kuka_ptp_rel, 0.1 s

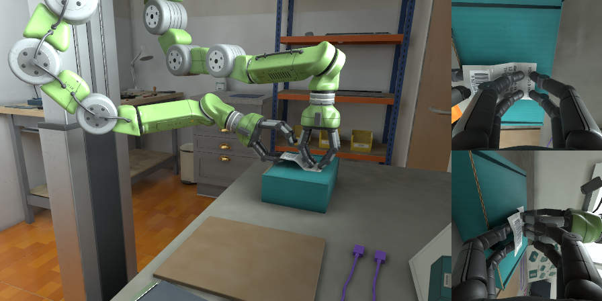R joints -45 -31 62 65 -43 -62 83, 554 31 966, 94 -4 -34, 34 -1 94, 31, tips 18 -28 146, 18 19 146, -18 20 146, -18 -26 145. L joints -17 35 42 19 40 -118 -125, 634 26 938, 1 0 -100, 100 -4 1, 7, tips 18 12 146, 18 -12 147, -18 -12 147, -18 11 147. Torso joints 742. Base. Camera 714 -808 1189, -36 89 -27, 93 38 1

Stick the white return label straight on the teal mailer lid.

R: GRIP(2.8)
R: SET_thumb({thumb_x -0.3, thumb_y 2.4, thumb_z -0.6})
R: SET_index({index_x 0.0, index_y -2.6, index_z -1.1})
R: SET_middle({middle_x 0.0, middle_y -2.8, middle_z -1.5})
R: SET_ring({ring_x 0.0, ring_y 3.3, ring_z -1.0})
L: GRIP(12.1)
L: SET_ring({ring_x 0.0, ring_y 1.0, ring_z -0.7})
